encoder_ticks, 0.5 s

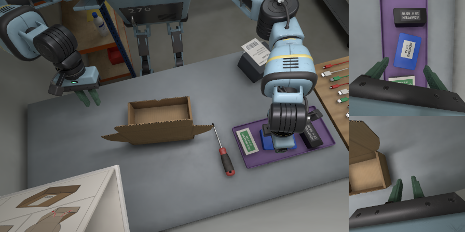R joints 145 47 -100 111 -89 82 -116, 536 -212 151, 33 0 -94, 1 -100 0, 24. L joints 130 27 -104 44 84 -93 102, 690 390 80, 2 33 -94, 100 -6 0, 93. Torso joints 352. Base. Camera 801 62 703, -32 -1 -95, 8 100 -4
3701,2579,909,3315,1032,2987,724,24,3527,2354,865,2545,3001,991,3208,93,352,0,0,2048

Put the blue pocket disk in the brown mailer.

3700,2579,909,3314,1032,2986,724,24,3508,2350,866,2525,2992,1008,3197,93,352,0,0,2048
